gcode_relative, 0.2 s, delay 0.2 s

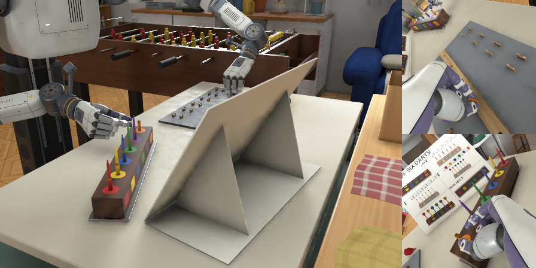R 400 -27 80, 62 73 -28, 76 -65 0, 8, tips 15 30 124, 15 64 126, 6 44 74, -10 40 66, -22 39 59. L 421 427 40, -1 1 -100, 6 100 1, 0, tips 15 -36 125, 17 -53 126, 6 -44 74, -10 -40 66, -21 -39 60. Base. Camera 1149 -628 448, -58 71 -40, 77 63 0

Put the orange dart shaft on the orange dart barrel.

T1 G91 G1 X0.0 Y0.0 Z0.0 A0.0 B0.0 C0.0 S7.5
T2 G91 G1 X0.0 Y-0.2 Z1.8
T2 M100 (thumb) 0.0 -1.3 -1.0
T2 M100 (index) -0.1 1.9 -1.0
T2 M100 (middle) 0.0 0.0 -1.0
T2 M100 (ring) 0.0 0.0 -1.0
T2 M100 (little) 1.0 0.0 -1.0
